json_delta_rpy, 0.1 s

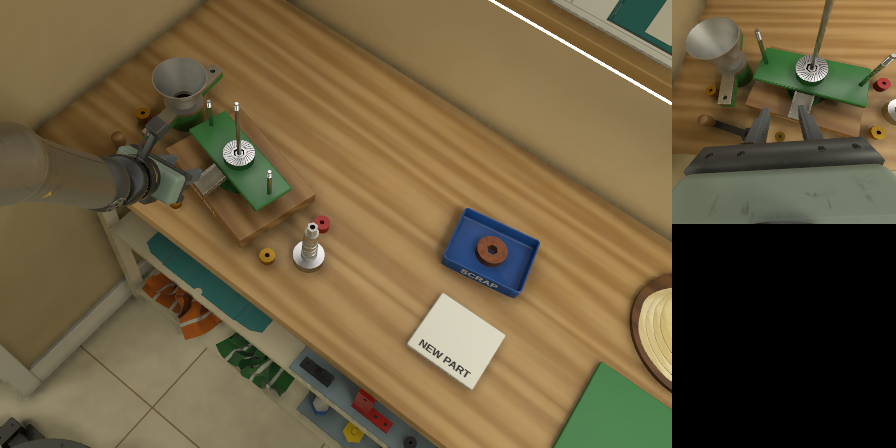R 620 34 110, 70 9 -70, 13 -99 0, 40. Base. Camera 225 -476 1052, 44 23 -87, 60 -79 10

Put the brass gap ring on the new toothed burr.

{"arm": {"position": {"x": -4.0, "y": 3.2, "z": -7.5}, "rotation": {"roll": 0.0, "pitch": 0.1, "yaw": -0.4}, "grip": 0.35}}
